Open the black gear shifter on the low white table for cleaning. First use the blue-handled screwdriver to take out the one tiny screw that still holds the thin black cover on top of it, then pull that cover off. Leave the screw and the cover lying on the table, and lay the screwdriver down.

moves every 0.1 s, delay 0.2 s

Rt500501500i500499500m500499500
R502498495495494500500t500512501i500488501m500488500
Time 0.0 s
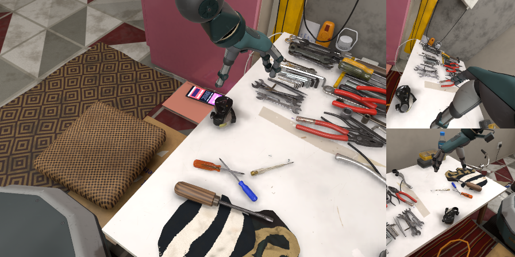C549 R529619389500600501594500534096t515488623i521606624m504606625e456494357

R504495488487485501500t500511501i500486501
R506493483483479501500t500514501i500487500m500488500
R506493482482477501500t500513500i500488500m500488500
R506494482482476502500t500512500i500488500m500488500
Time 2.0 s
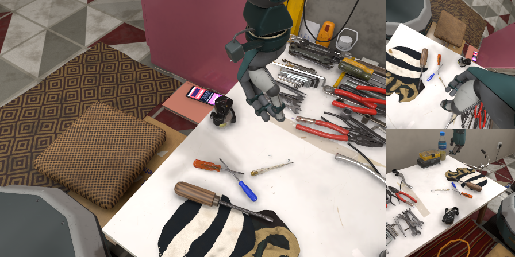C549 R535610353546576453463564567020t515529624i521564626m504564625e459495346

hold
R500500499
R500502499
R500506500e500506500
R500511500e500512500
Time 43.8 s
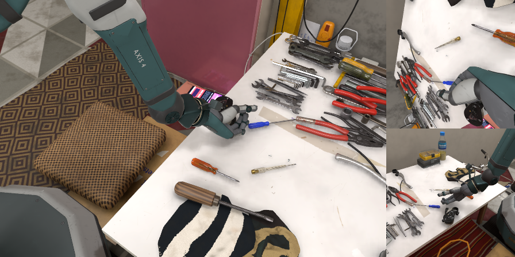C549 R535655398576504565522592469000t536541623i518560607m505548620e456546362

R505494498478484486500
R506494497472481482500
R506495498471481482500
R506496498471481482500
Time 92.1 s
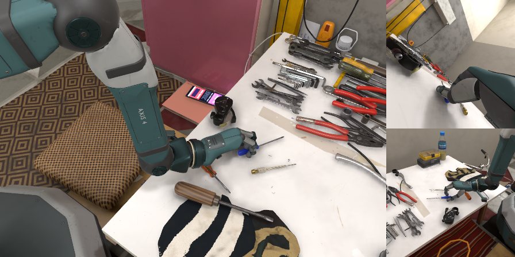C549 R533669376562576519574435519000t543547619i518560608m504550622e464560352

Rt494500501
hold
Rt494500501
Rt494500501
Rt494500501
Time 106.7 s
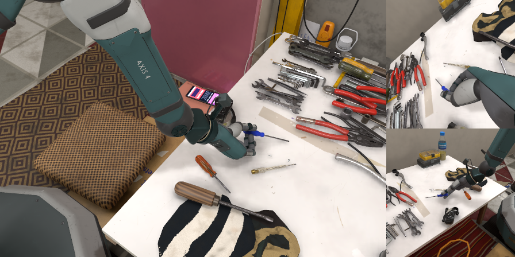C549 R535659385557534575540568438000t527546622i518562608m503553624e458543354

Rt500496501i500498499
Rt500493502
Rt499491503
Rt500494502i500499500
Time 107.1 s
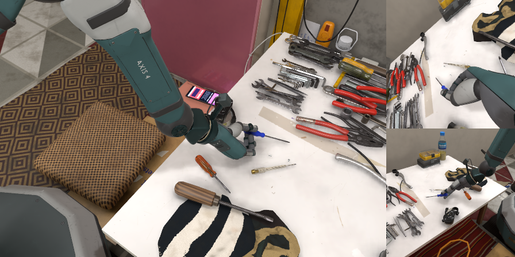C549 R535659385557534575540568438000t529548621i518563608m503552624e458543354

Rt501500500m500499499
Rt501504499
Rt501505498
hold
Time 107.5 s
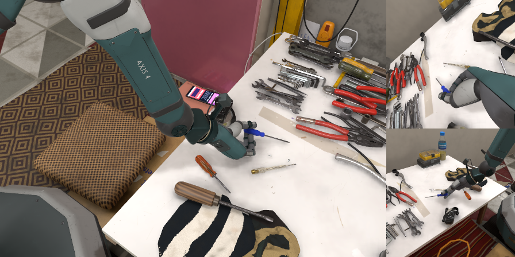C549 R535659385557534575540568438001t529540624i518561608m503551623e458543354

Rt500503499
Rt500504499i500499500
Rt501505499
Rt500505499
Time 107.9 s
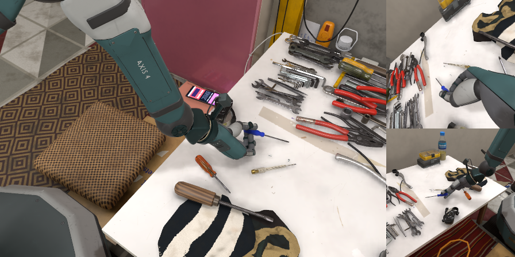C549 R535659385557534575540568438000t530544622i518561608m503550623e458543354

Rt501505498i500498499m500499500
Rt500503498
Rt500502498m501498499
Rt500499499
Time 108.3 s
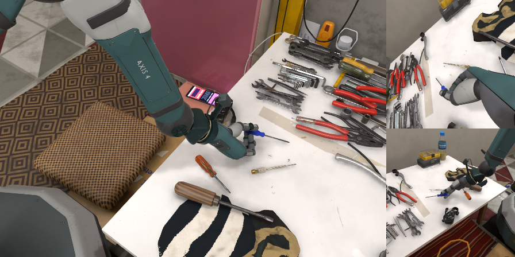C549 R535659385557534575540568438000t531547622i518561608m503551623e458543354

Rt500497500i500499500
Rt500496500m500499499
hold
Rt504501501
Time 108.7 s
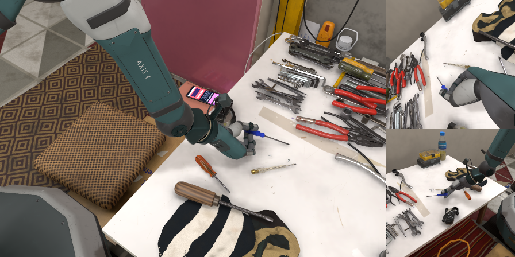C549 R535659385557534575540568438000t532546621i518560607m504549622e458543354

Rt502502501m500499499
Rt503502500
Rt502503499m501495494
Rm501495494
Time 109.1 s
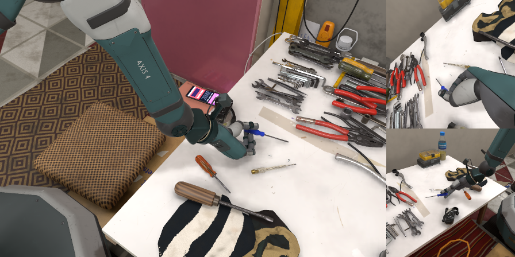C549 R535659385557534575540568438000t534544622i518560607m504549621e458543354

Rm501495494
Rt500501499m500495494
Rm500495493
Rt500501498m500495493
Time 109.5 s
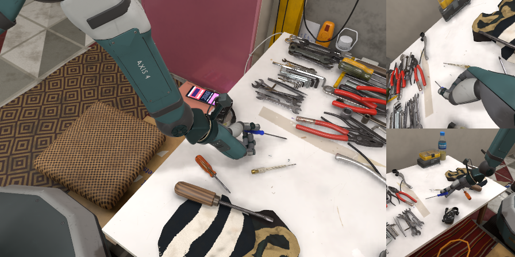C549 R535659385557534575540568438000t536547621i518560607m505544615e458543354

Rt500502498m501496494
Rm501498497
Rt501501500m500501502
Rt501500501m499504506
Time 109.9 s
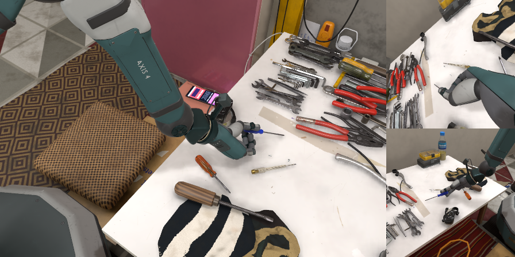C549 R535659385557534575540568438000t537547619i518559607m505539608e458543354

Rt500503500m499506507
Rt496498502m499503503
Rt497498501m500500499
Rm501498498
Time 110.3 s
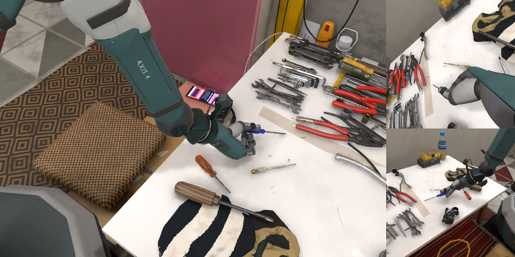C549 R535659385557534575540568438000t538548619i518559607m505542613e458543354

Rt500499500
hold
hold
hold
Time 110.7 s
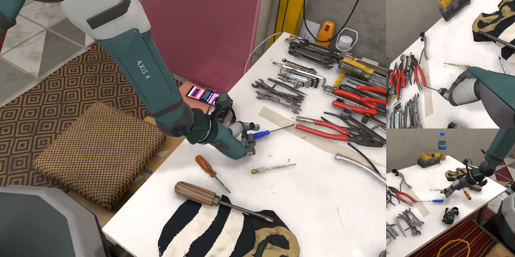C549 R535659385557534575540568438000t535547620i518559607m505542612e458543354

hold
R501494499489489494500
R503489499477479488500
R504492499473475484500
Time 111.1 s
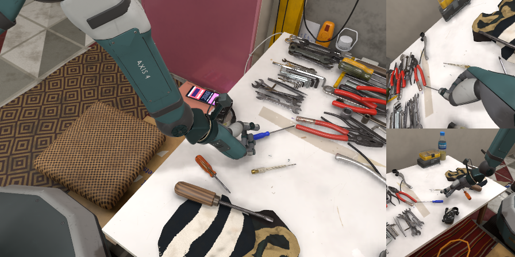C549 R535659385557534575540568438000t535547620i518559607m505541612e458543354

R505498500472476483500
R506501501472477482500
R507502503472478481500
R506503504472479480500
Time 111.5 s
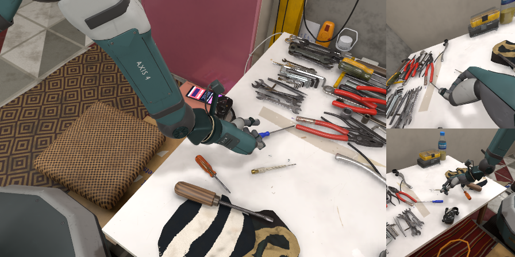C549 R536657384541552575571533438000t535547620i518559607m505541612e458543352

R506503505471480480500
R505504505471481479500
R505505505470482479500
R504506505469483479500
